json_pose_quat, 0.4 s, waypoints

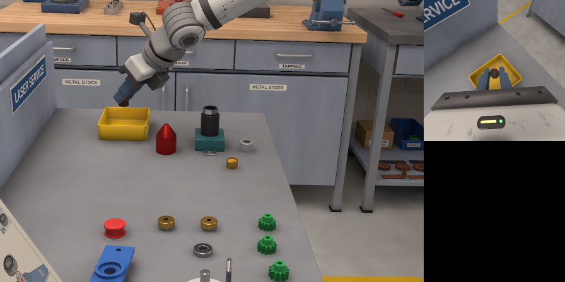R 763 -453 82, 36 -56 -74, -83 -56 1, 21. Camera 1102 703 453, -40 -84 -37, -91 42 4
{"arm": {"position": [0.763, -0.453, 0.082], "rotation": [0.173, 0.825, -0.437, 0.313], "gripper": 0.021}}

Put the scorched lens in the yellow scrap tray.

{"arm": {"position": [0.765, -0.454, 0.066], "rotation": [0.173, 0.825, -0.437, 0.314], "gripper": 0.016}}
